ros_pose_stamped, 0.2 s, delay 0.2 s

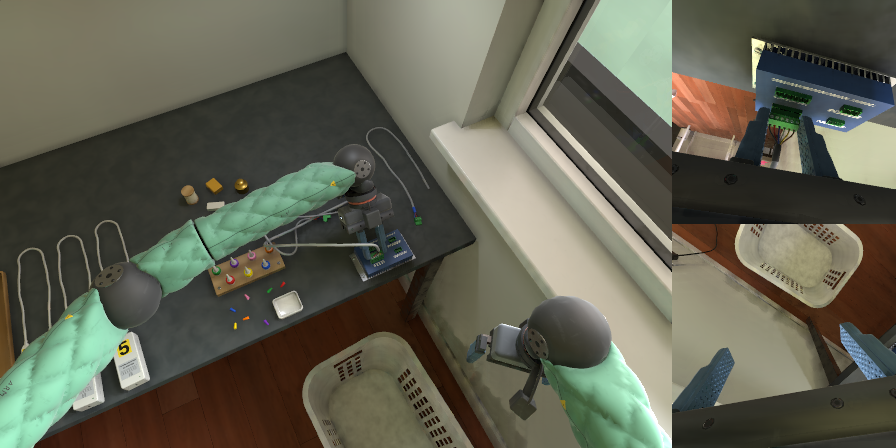R 674 -505 992, 0 0 -100, 0 100 0, 110. L 895 -236 820, -48 -39 -78, 66 -75 -4, 30. Camera 469 -287 1722, 45 15 -88, 29 -96 -2
right_pose: {position: {x: 0.6735, y: -0.5055, z: 0.9918}, orientation: {x: 0.000, y: -1.000, z: 0.000, w: 0.001}}
right_gripper: {position: 0.1100}
left_pose: {position: {x: 0.8946, y: -0.2358, z: 0.8204}, orientation: {x: 0.882, y: 0.339, z: -0.313, w: 0.098}}
left_gripper: {position: 0.0301}

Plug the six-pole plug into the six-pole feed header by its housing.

right_pose: {position: {x: 0.6734, y: -0.5057, z: 0.9918}, orientation: {x: 0.000, y: -1.000, z: 0.000, w: 0.001}}
left_pose: {position: {x: 0.8931, y: -0.2376, z: 0.8121}, orientation: {x: 0.881, y: 0.341, z: -0.313, w: 0.098}}
left_gripper: {position: 0.0000}
